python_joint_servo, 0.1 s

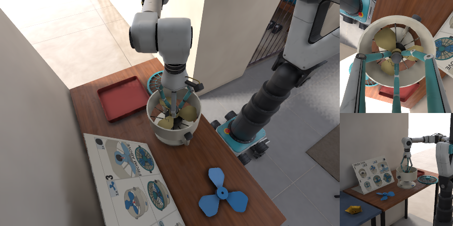R joints 84 42 -86 100 -96 90 -116, 499 -118 915, 0 0 -100, 99 -10 0, 34, tips 0 -23 199, 21 11 200, -19 12 198. Torso joints 364. Camera 680 168 1414, -26 -47 -84, -86 51 -2
arm.servo_j([1.459, 0.729, -1.493, 1.744, -1.682, 1.571, -2.030])
arm.gripper.move(0.034)
arm.move_thumb(0.000, -0.023, 0.199)
arm.move_index(0.021, 0.011, 0.200)
arm.move_middle(-0.019, 0.012, 0.198)
torso.move(0.364)

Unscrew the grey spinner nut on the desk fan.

arm.servo_j([1.449, 0.729, -1.477, 1.743, -1.688, 1.580, -1.431])
arm.move_index(0.022, 0.011, 0.199)
arm.move_middle(-0.019, 0.011, 0.198)
